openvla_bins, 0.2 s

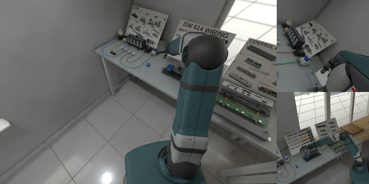R 192 -278 859, 2 31 95, 10 -95 30, 26, tips 15 19 125, 15 75 126, 6 44 75. Base. Camera 657, 0 -62 -78

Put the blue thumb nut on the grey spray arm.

99 124 148 125 129 98 68 128 128 128 128 128 128 128 128 128 128 128 128
